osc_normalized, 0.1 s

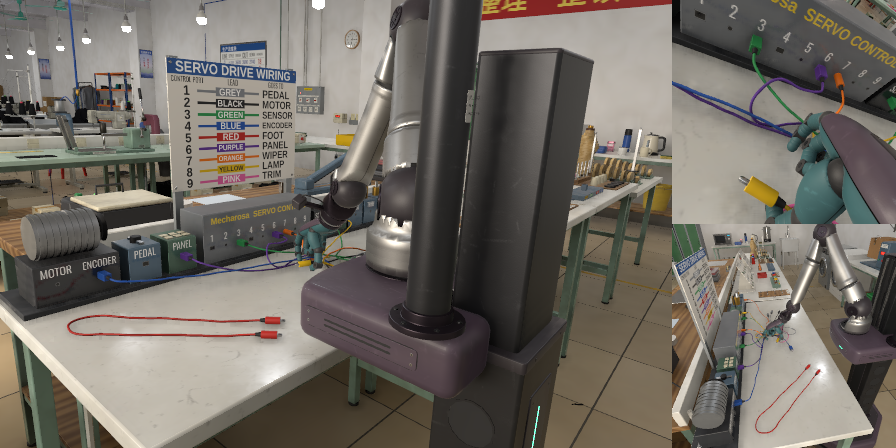R 447 -161 22, 5 13 -99, 94 -34 0, 36, tips 15 12 112, 15 82 113, 6 44 74, -10 41 66, -21 39 59. Base. Camera -305 611 403, 63 -74 -25, -75 -66 4

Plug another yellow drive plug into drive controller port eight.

[0.019, 0.013, -0.020, 0.000, 0.000, 0.000, 0.24, 0.000, 0.000, 0.000, 0.000, 0.000, 0.000, 0.000, 0.000, 0.000, 0.000, 0.000, 0.000, 0.000, 0.000, 0.000, 0.000, 0.000, 0.000]
